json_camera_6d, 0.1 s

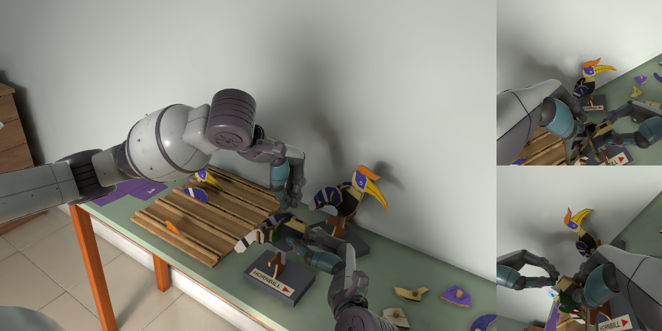R 108 158 835, -75 -34 57, 66 -25 71, 1, tips 22 44 153, 34 64 154, 9 68 154. L 84 75 842, 11 89 45, -63 41 -66, 0, tips 21 -51 153, 33 -65 154, 9 -68 156. Base. Camera 697, 1 -86 -51
{"right": {"position": [0.108, 0.158, 0.835], "rotation": [0.101, -0.908, -0.407, 0.658, -0.246, 0.712], "gripper": 0.001, "thumb": [0.022, 0.044, 0.153], "index": [0.034, 0.064, 0.154], "middle": [0.009, 0.068, 0.154]}, "left": {"position": [0.084, 0.075, 0.842], "rotation": [0.771, 0.209, -0.601, -0.627, 0.409, -0.663], "gripper": 0.000, "thumb": [0.021, -0.051, 0.153], "index": [0.033, -0.065, 0.154], "middle": [0.009, -0.068, 0.156]}, "base": [0.000, 0.000, 0.000]}

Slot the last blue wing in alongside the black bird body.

{"right": {"position": [0.108, 0.158, 0.835], "rotation": [0.102, -0.908, -0.407, 0.658, -0.245, 0.712], "gripper": 0.000, "thumb": [0.025, 0.060, 0.148], "index": [0.031, 0.054, 0.151], "middle": [0.008, 0.062, 0.151]}, "left": {"position": [0.078, 0.054, 0.837], "rotation": [0.771, 0.209, -0.602, -0.628, 0.407, -0.663], "gripper": 0.009, "thumb": [0.022, -0.042, 0.153], "index": [0.033, -0.074, 0.154], "middle": [0.009, -0.074, 0.155]}, "base": [0.000, 0.000, 0.000]}
